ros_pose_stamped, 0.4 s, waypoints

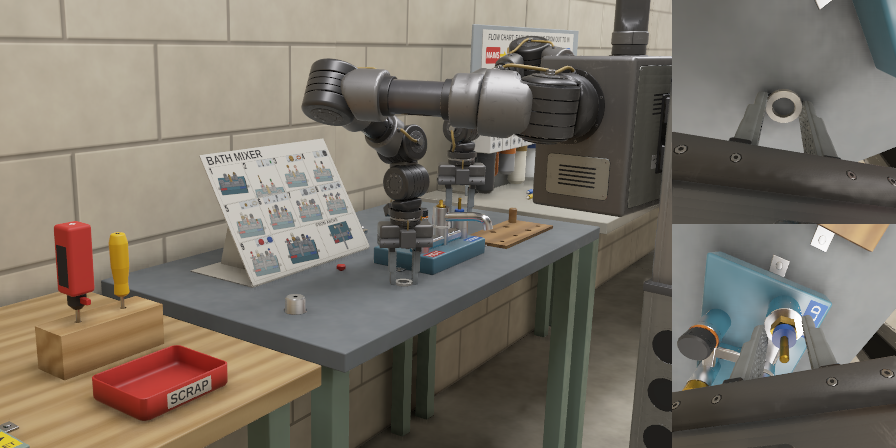R 479 -91 919, 0 0 -100, -75 -66 0, 38. L 406 207 832, 1 -1 -100, -66 -75 0, 36. Base. Camera -585 1430 1304, 68 -70 -22, -72 -70 1
right_pose: {position: {x: 0.4791, y: -0.0911, z: 0.9193}, orientation: {x: 0.910, y: -0.414, z: 0.000, w: 0.001}}
right_gripper: {position: 0.0381}
left_pose: {position: {x: 0.4056, y: 0.2072, z: 0.8322}, orientation: {x: 0.936, y: -0.353, z: 0.004, w: 0.001}}
left_gripper: {position: 0.0356}
base: {forward: 0.0000, left: 0.0000, turn_left: 0.000}

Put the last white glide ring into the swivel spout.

right_pose: {position: {x: 0.4791, y: -0.0911, z: 0.9443}, orientation: {x: 0.910, y: -0.414, z: 0.000, w: 0.001}}
right_gripper: {position: 0.0571}
left_pose: {position: {x: 0.4021, y: 0.2037, z: 0.8522}, orientation: {x: 0.935, y: -0.353, z: 0.003, w: 0.001}}
left_gripper: {position: 0.0290}
base: {forward: 0.0002, left: 0.0000, turn_left: 0.000}
